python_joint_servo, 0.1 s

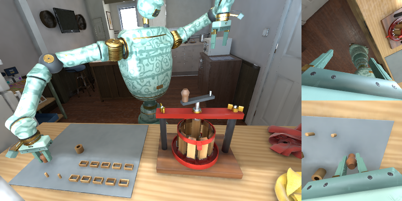R joints 72 96 -122 62 -68 53 -34, 163 -735 44, 0 0 -100, -49 -87 0, 26. L joints 138 53 -109 111 158 -118 95, 398 255 427, 0 0 -100, 0 -100 0, 110. Torso joints 376. Base. Camera 840 -554 543, -73 49 -47, 59 80 -9
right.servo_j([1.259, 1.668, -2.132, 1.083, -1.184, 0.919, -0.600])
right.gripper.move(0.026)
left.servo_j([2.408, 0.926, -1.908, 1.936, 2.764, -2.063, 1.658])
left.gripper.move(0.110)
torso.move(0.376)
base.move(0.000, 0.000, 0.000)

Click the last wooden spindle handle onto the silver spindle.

right.servo_j([1.246, 1.782, -1.909, 1.337, -1.533, 1.030, -0.448])
right.gripper.move(0.001)
left.servo_j([2.406, 0.925, -1.908, 1.935, 2.764, -2.062, 1.657])
